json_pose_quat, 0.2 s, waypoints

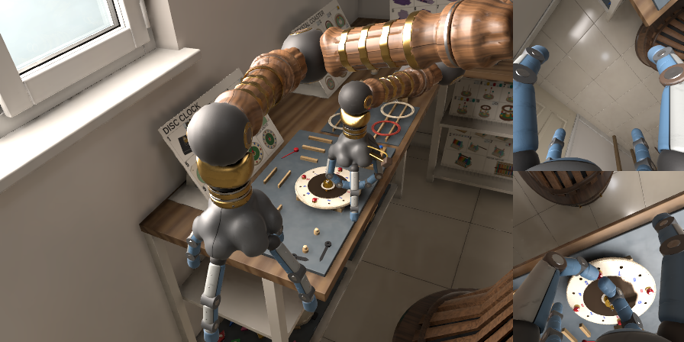R 455 -11 57, 0 0 -100, 94 34 0, 7, tips 0 -13 163, 116 0 177, 0 13 163, -118 0 177. L 446 550 291, 0 0 -100, 0 -100 0, 195, tips 0 110 179, 110 0 179, 0 -110 179, -110 0 179. Camera 141 940 867, 45 -67 -59, -87 -48 -11
{"right": {"position": [0.455, -0.011, 0.057], "rotation": [0.001, 0.574, 0.819, 0.000], "gripper": 0.007, "thumb": [0.000, -0.013, 0.163], "index": [0.116, 0.000, 0.177], "middle": [0.000, 0.013, 0.163], "ring": [-0.118, 0.000, 0.177]}, "left": {"position": [0.446, 0.550, 0.291], "rotation": [0.000, -1.000, 0.000, 0.001], "gripper": 0.195, "thumb": [0.000, 0.110, 0.179], "index": [0.110, 0.000, 0.179], "middle": [0.000, -0.110, 0.179], "ring": [-0.110, 0.000, 0.179]}}

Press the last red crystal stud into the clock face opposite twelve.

{"right": {"position": [0.456, -0.010, 0.051], "gripper": 0.000, "thumb": [0.000, -0.009, 0.160], "index": [0.115, 0.000, 0.177], "middle": [0.000, 0.006, 0.158]}, "left": {"rotation": [0.000, -1.000, 0.000, 0.000]}}
